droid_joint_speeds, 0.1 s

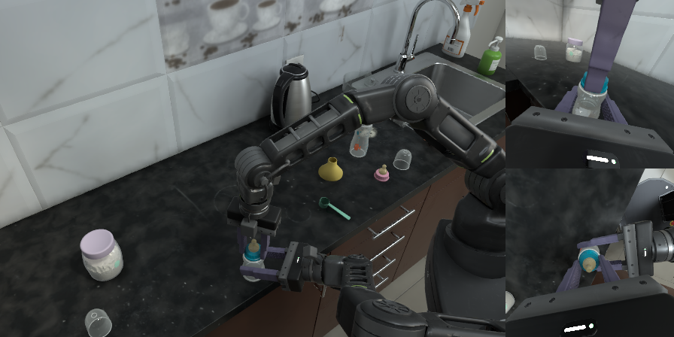R joints -11 48 11 74 151 -68 132, 595 -53 101, 1 0 -100, -98 18 -1, 40. L joints 8 70 32 118 9 -79 128, 604 -58 48, 95 -17 -26, -18 -98 -1, 51. Torso joints 581. Camera 511 549 898, 11 -74 -66, -99 -15 1

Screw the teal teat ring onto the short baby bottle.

[0.01, 0.01, 0.00, 0.00, 0.00, 0.02, -0.01, 0.72, 0.00, 0.01, -0.01, 0.00, -0.01, 0.00, 0.00, 0.63, 0.000]
